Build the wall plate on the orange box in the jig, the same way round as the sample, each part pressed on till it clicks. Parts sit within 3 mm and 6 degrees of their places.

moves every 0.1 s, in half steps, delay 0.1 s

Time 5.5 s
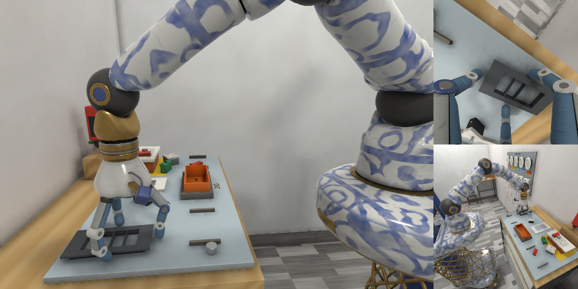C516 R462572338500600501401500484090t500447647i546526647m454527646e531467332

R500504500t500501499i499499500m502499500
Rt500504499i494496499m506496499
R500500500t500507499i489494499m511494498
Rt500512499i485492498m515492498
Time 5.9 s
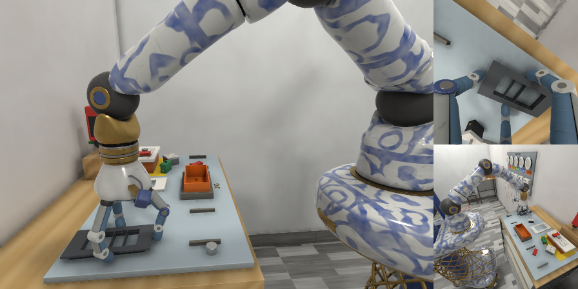C516 R462573338500600501401500484080t500451646i542523646m459523646e531468332

hold
Rt500509499i486493498m514493498
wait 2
R501474502
R503450505500504500500
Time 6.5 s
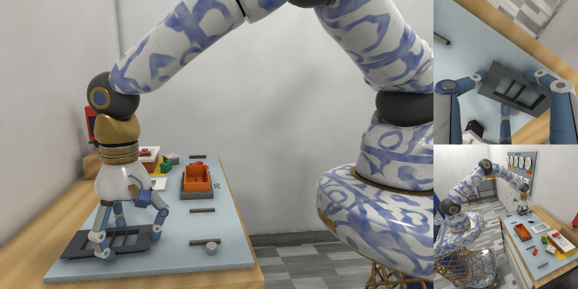C516 R462573338500600501401501484077t500454647i541523646m460522646e531468332

R512438518500518500500
R519442536500536500500
R529458555502556499500
R536478569503570498500
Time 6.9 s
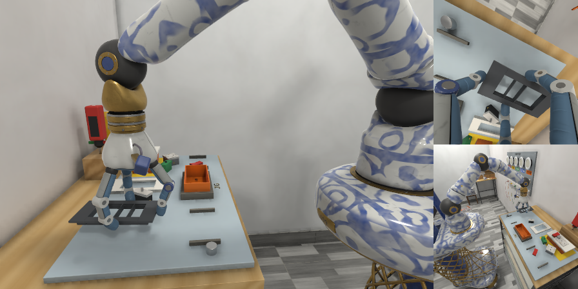C516 R465560344500600501400500503077t500454647i541522646m460522646e536461333

R537490571502574496500e513486501
R536494569502574496500e507494500
R535496568502574496500i486494498m515494498e503496505
R535498568502576496500e500496507
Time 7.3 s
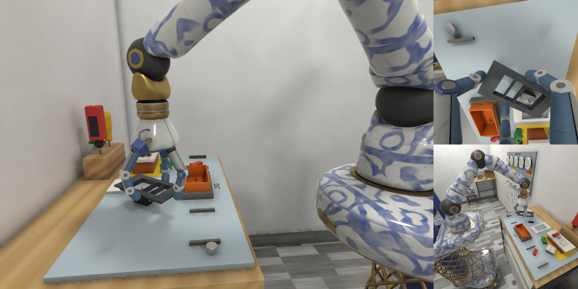C516 R474558359503600502417501556077t500454647i541522646m460522646e539457334

R536498569499576496500e497498509
R539498573499574496500
R541496581499574496500
R544496584501570497500
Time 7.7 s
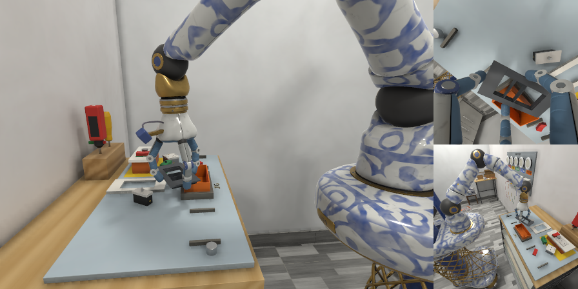C516 R482558375506600499461503592077t500454646i541523646m460522647e539456337

R537500571501546497500
R526504550501520497500i485495498
R514506529
R507506514
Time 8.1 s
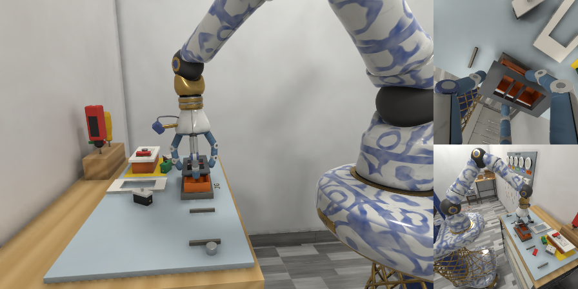C516 R489558388507600497490504599077t500454646i541523646m460523647e537455342

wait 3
Rm515495498
hold
hold
R499506498
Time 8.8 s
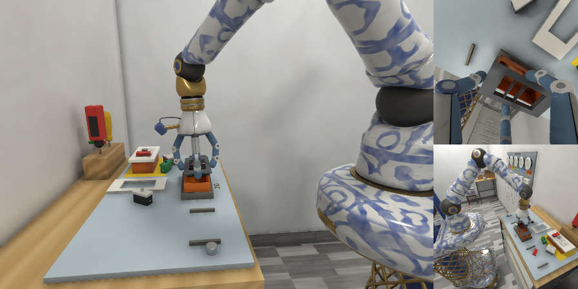C516 R490559389507600497489504599077t500454646i541523646m460523647e537455343

R501514497
R501514497
R499510498
R498506501
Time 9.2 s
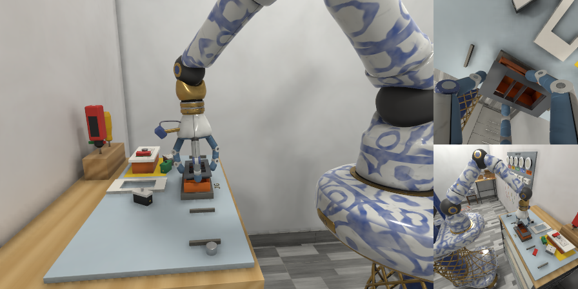C516 R490561388507600497489504599077t500454646i541523646m460523647e536456343

R498504504
R494500506
R492500506
R495504503502500503500
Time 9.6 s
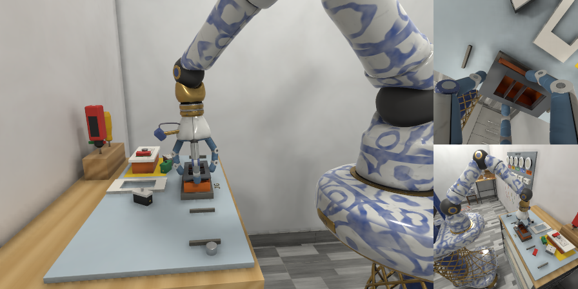C516 R489562389507600497489504599077t500454646i541523646m460523647e535457343

R501506502506500508500m516495497
R503508501504500509500
R503510501503500508500
R503508501
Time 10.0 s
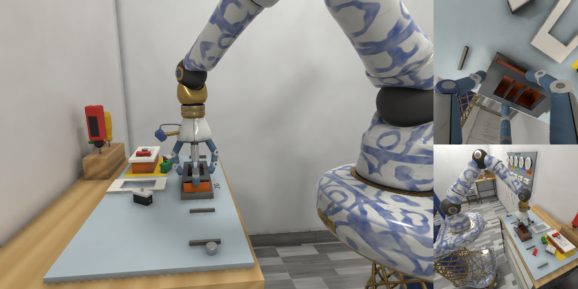C516 R489563389503600499489501599077t500454646i540523646m459523647e536456343

R502504499501500502500
hold
R500500500
hold
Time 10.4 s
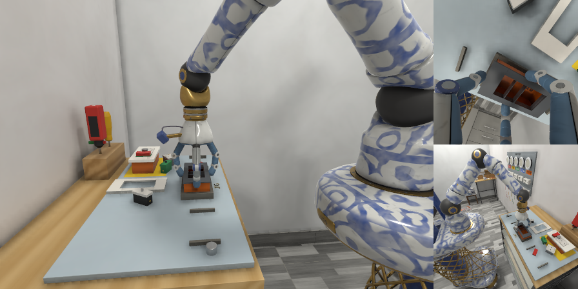C516 R489564389501600500489500599078t500454646i541523647m459523647e537456342

hold
Rt500504499i492497499m508498499
Rt500499500i499500500m500500501
R500498500i501500500m499500500
Rt500499500i501501500m499501500
Rt500498500i502501500m499501500
R500498500t500497500i502501500m498502500
R500496500t500494500i504503500m496503500
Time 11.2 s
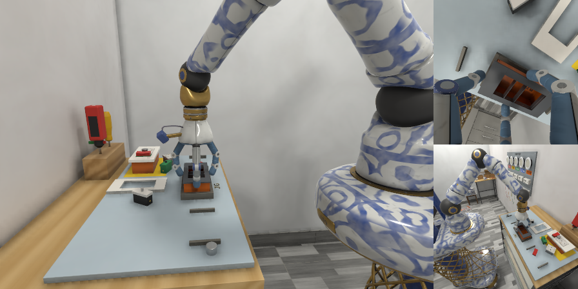C516 R489564389501600500489500599082t500451646i543524647m457524647e537456342

R500492500t500503500i497499500m503499500
R500486500t500511500i491495500m509495500
R501480502t500512500i490494500m510494500
R501482504497500499500t500507500i494496500m506496500e503496501
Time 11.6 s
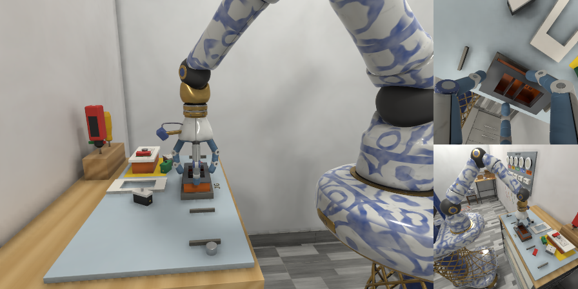C516 R489562389501600500489500599074t500456647i539523647m461523647e538455342

R500488507493500500500t500505499i494496499m506496499
R499496510491500501500t500508498i490494497m510494497
R502498513490500499500t500503500i497498500m503498500
R501500509492500498500t500503500i496498500m504498499
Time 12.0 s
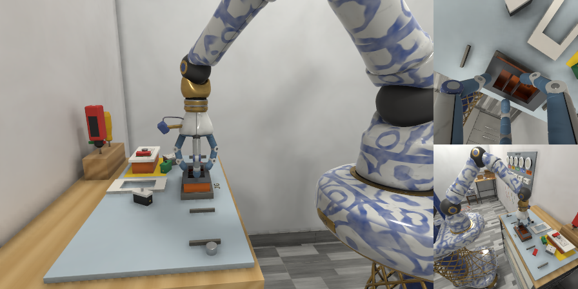C516 R489560391501600495489505599053t500465645i530517645m470517645e538454344

R500504507494500499500t500498501i502502501m498502501
R501508504i502501501
R501512502498500501500
R500516500
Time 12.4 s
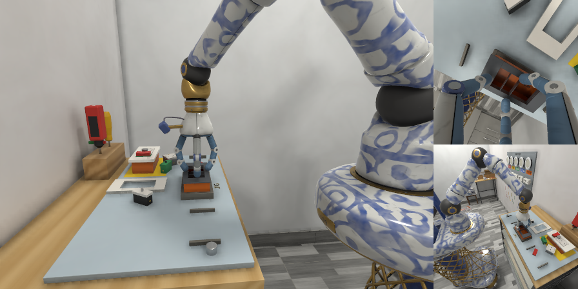C516 R489561392501600492489508599056t500464646i531518646m469518646e536455348

R500520500
R499524498m499501501
R501526497i501502501m499502502
Ri501503502m499503503
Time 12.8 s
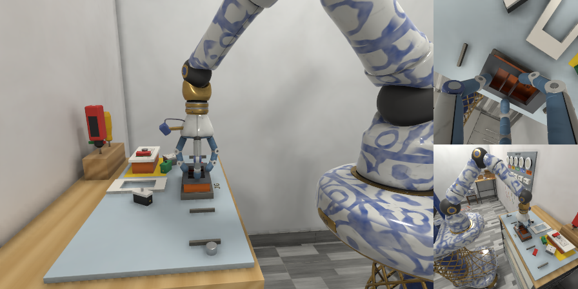C516 R489562392500600493489507599055t500464646i531516645m469516644e535455348

Ri501504502
Rm498504504
Ri501505503
R498520497m498505504
R498502497
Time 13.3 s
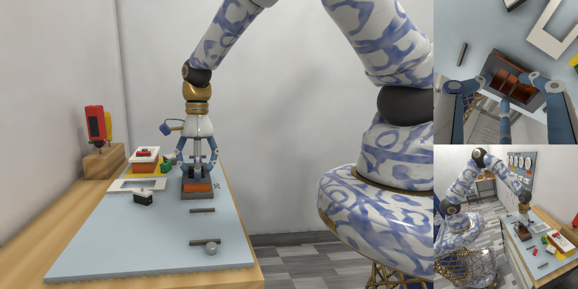C516 R489562392500600493489507599055t500464646i531516646m469516645e536455347

R498484501t500497500i504507503m495507504
R493472514497502499500
R484470530498508501500i502500499m498501499
R468484560501516502500i500498498m501498498
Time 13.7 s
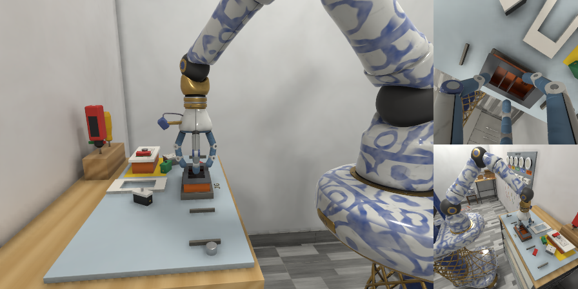C516 R488557394501600492490508599065t500461646i534523649m465523649e536454348

R454498586503524501500i500497498m501497498
R446506600504532499500e445560548
R445508601507536500500
R445510599507536500500
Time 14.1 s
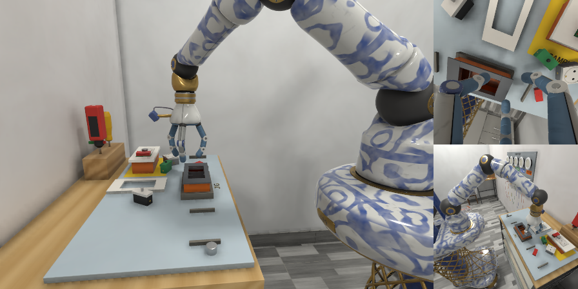C516 R478557413500600495511505599062t500461646i534519646m466520647e528462357

R446510600507534500500
R445512601506532501500
R446512596506528501500
R459512573504516502500
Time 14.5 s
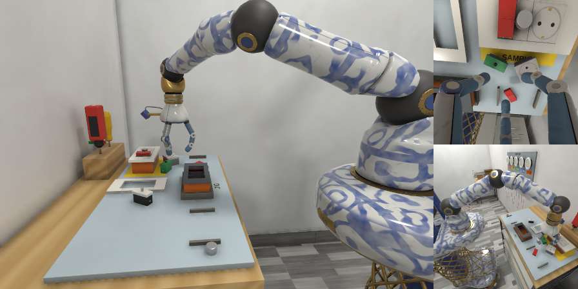C516 R466559435501600499535501594062t500461646i534519646m466520647e520478374

R473512547501506502500
R487510523
R495510511
hold
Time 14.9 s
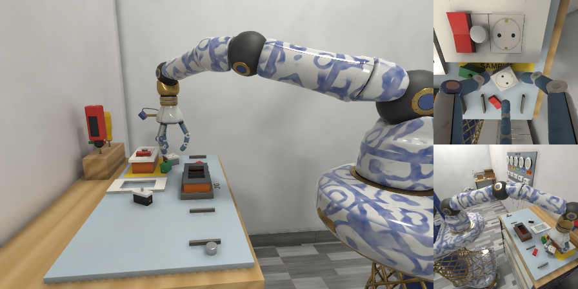C516 R461561444501600500540500592063t500461646i534519646m466520647e519489388

hold
hold
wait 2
R497506499
R496512501500502500500
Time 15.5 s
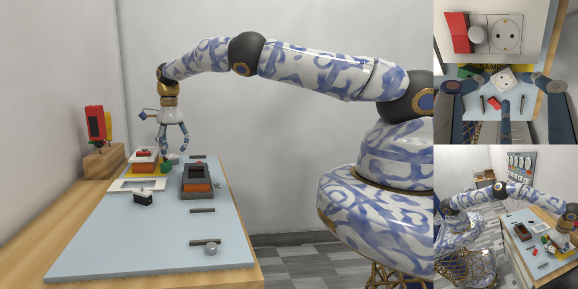C516 R461562444500600500540500592063t500461646i534519646m466520647e519489388

R496512501
R498508501502502499500
R500512500
R500518500
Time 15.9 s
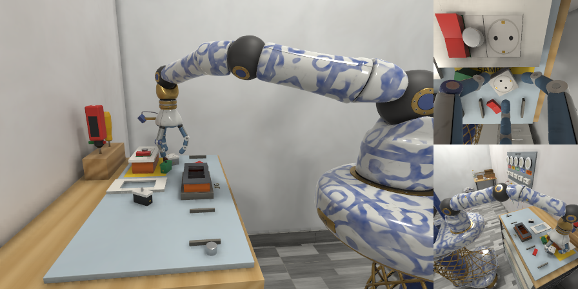C516 R460564444501600501541499591063t500461646i534519646m466520647e518491388

R500518500
R500514500t500502500i498499500m503498500
R500508500t500508500i493496500m508496500
R500504500t500511500i490494500m511494500
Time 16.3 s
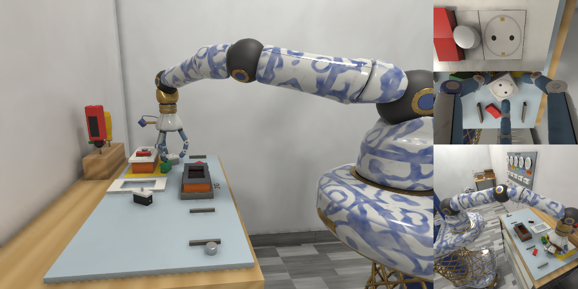C516 R460568444501600501541499591060t500462646i533519646m467519647e518493388

Rt500511500i490494500m511494500
Rt500498500i490494500m500500499
Rt500502499i499500499m504496498
Rt500507498i496498498m509492496
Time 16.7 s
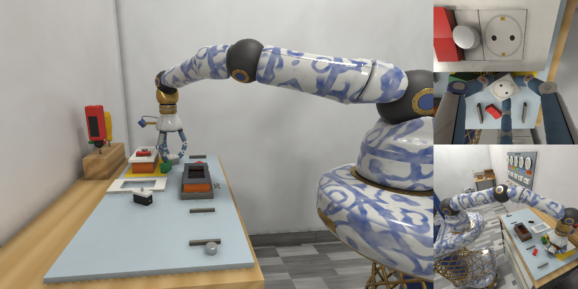C516 R460568444501600501541499591046t500467647i523513647m472518647e518493388

Rt500513497i492496496m515490495
Rt500514496i489495496m516489494
R500500500i490495496m515488494
Rt500512496
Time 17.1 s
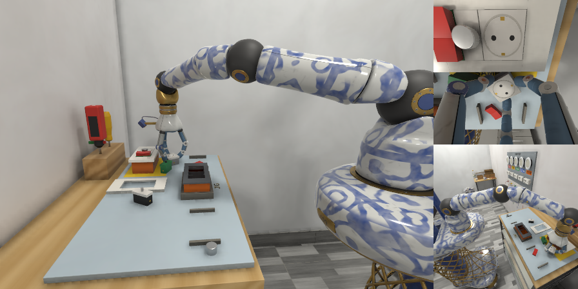C516 R460568444501600501541499591042t500469647i522512646m474518647e518493388

Rm514487494
hold
R500496500
R502478499
R502456496500498500500
R510444486500488500500e503464476
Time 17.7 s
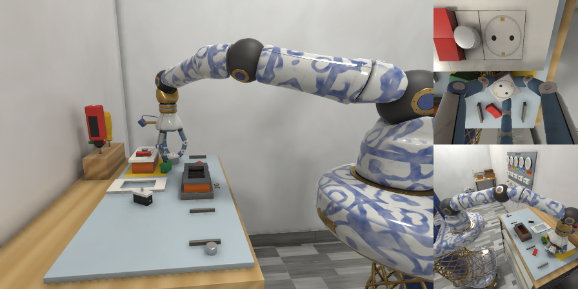C516 R460566444501600501541499591042t500469647i522512645m474517647e518492388

R517442475501476502500
R528456455500462500500m513486494
R538474439500450500500
R545488427500440500500
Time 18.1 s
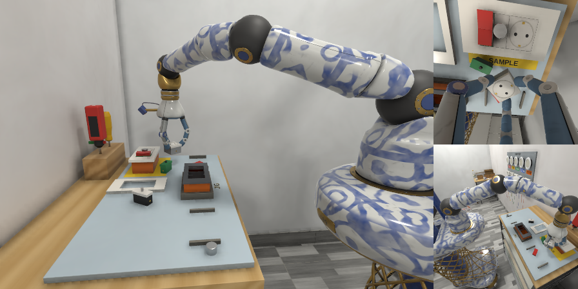C516 R464555438500600501525499597042t500469647i522512645m474517647e519481380

R550494424501436497500
R552498423501434497500
R551500418501432497500e541440439
R555500413501436497500e546442443
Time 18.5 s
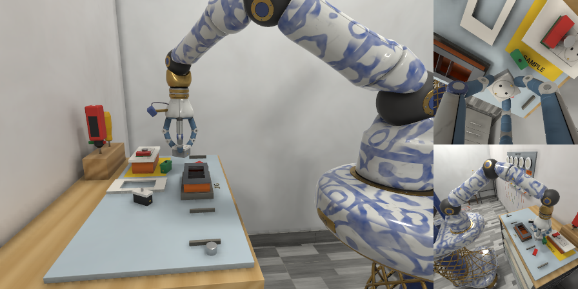C516 R474554422499600501478499598042t500469647i521512645m473517647e526465364

R555500416501444497500e551444450
R543502435499464498500e539460465
R526504459499486498500
R512506478
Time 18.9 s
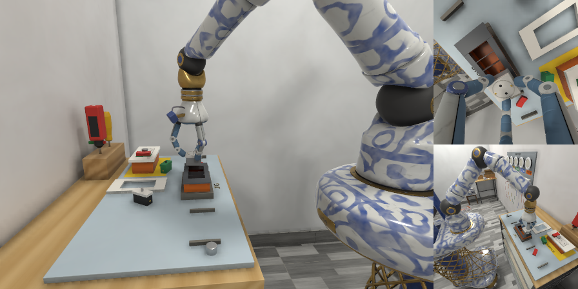C516 R485554405499600501442499582042t500469647i521512645m473517647e536453354

R505504489i492496497m513485494
hold
R500500500
hold
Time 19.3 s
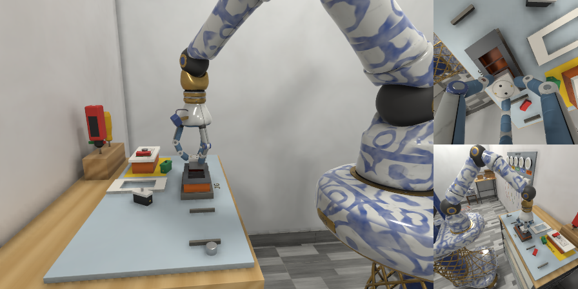C516 R487555402500600500441500581042t500468647i521512645m473516647e537452352

hold
hold
R498504501501500497500
R494506502501500494500
R496508501501500494500i494496497
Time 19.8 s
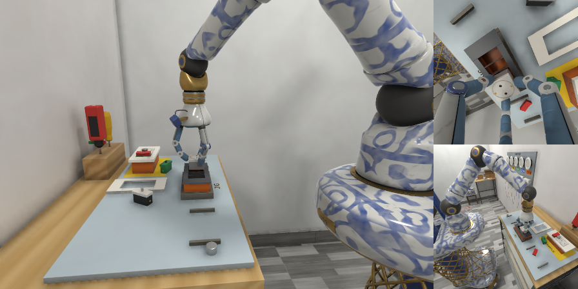C516 R487556402501600501441500581042t500468647i521512645m473516647e537453352

R498508501
R500514500
R500520500
R500520500
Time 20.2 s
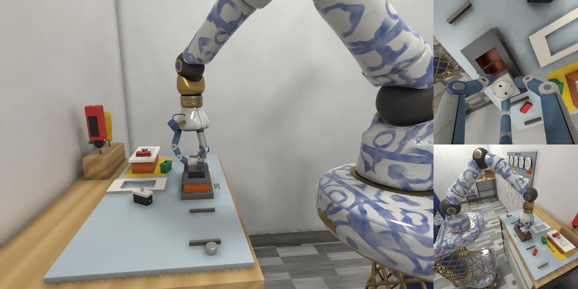C516 R486559402503600501441501581042t500468647i521512645m473516647e535455352

R501516502
R500508500t500513495i495496498m514486493
R500504500
hold
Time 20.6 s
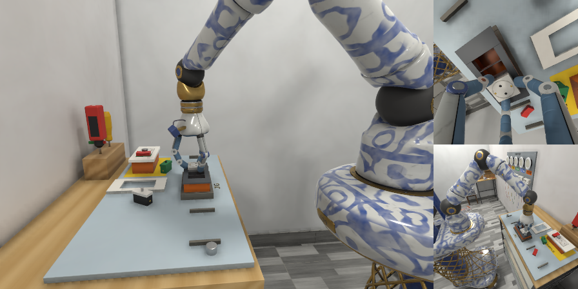C516 R486562402503600501441501581042t500468647i521512645m473516647e533457352

hold
Rt500510497i496497499m511490496
R500498500t500503499i499499500m504496499
Rt500499500i500501500m499500500
R500498500t500499500i501501500m499500500
Rt500499500i501501500m498501500
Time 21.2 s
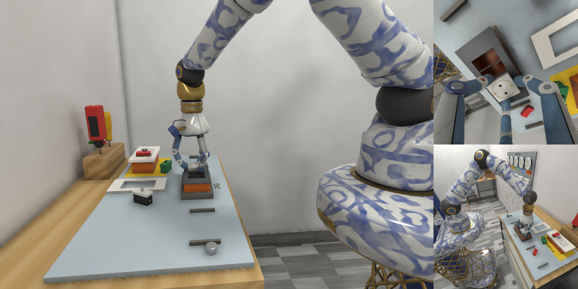C516 R486561402503600501441501581045t500466647i522512646m472517647e533457352

R500498500t500498500i502501500
R500496500t500494500i507504500m495502499
R500492500t500503500i499500501m503497499
R500484500t500510500m505497500
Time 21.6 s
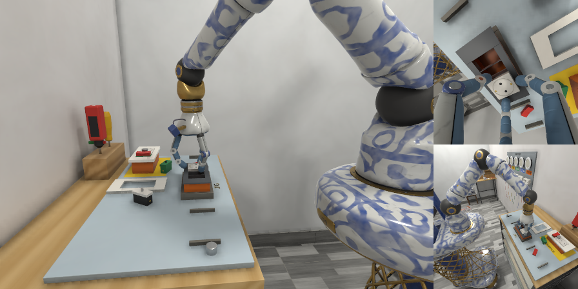C516 R486561402503600501441501581053t500463647i526515646m469518647e533456352

R502480499500504500500t500512500i497498501m509495500
R502484496497520499500t500505500i497498500m504497500
R504490492493538500500i499500500m502499500
R506496491490552499500t500505499i493496498m506497498
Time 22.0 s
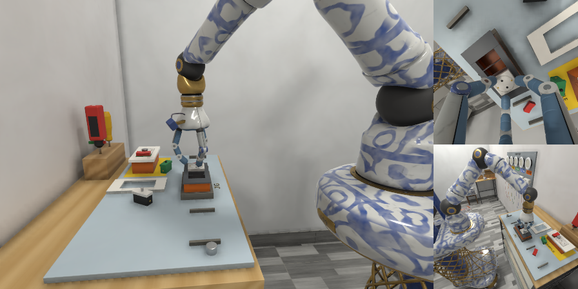C516 R486557401503600499450502586038t500473647i523513647m476514647e535455352

R508498490490558499500t500502500i499500500m502499500
R507500493493548500500t500504499i496497499m505497499
R506502494496534501500t500499501i502501501m499500501e497504492
R503506498497518499500t500499500
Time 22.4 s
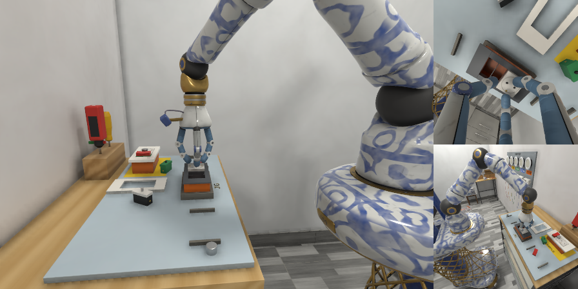C516 R488557399502600492485508599030t500477646i519511646m480512646e535455351

R501512497
R500514500
R500514500
R500516500i501501500
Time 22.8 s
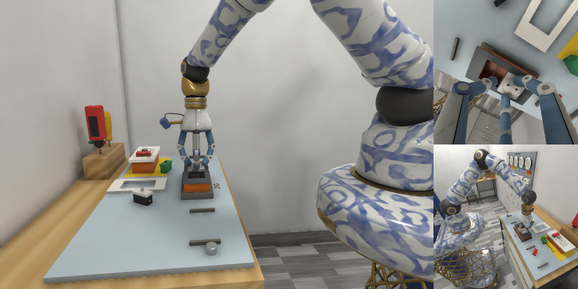C516 R488559399502600492490508599033t500475646i521511647m479512646e533457351

R500522500
R501526497m500502501
R501526497
R499524496497500499500i501504502m500504502
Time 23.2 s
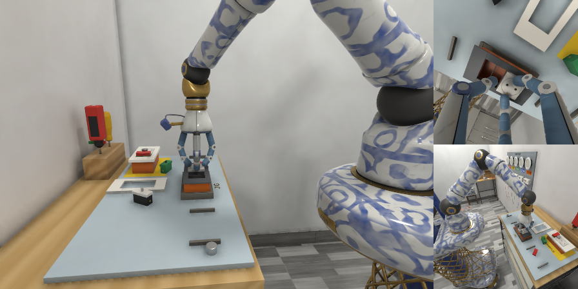C516 R488560399501600493490507599032t500475646i522510645m479510645e533457351

Ri500505503m500504503
Rm499505503
Ri500506503m499505503
R498520497i501506503m499505504
R501504497i501506504m499506504
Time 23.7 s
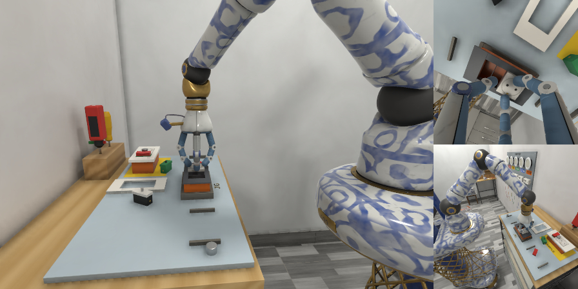C516 R488560399501600493490507599033t500475646i521511645m478511645e533457351

R498484497t500496500i505509504m496508504
R489474491497504499500t500490500i511511502m489511503
R477472479500512500500t500486500i514508499m486508500
R454486456503524501500t500489500i509502498m490502498
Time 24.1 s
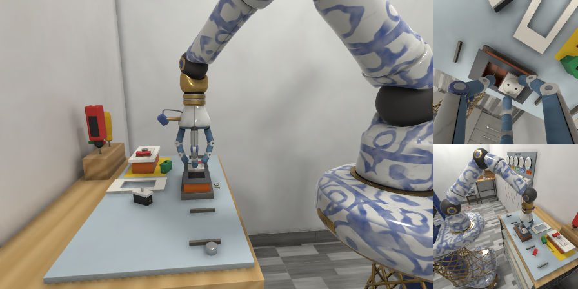C516 R487556398501600492493508599051t500469646i528520649m472520649e534456350

R432502437506536501500m495499498e484534451
R421512428507544500500i501498499
R419516424507546500500m500499499
R420518426506544498500
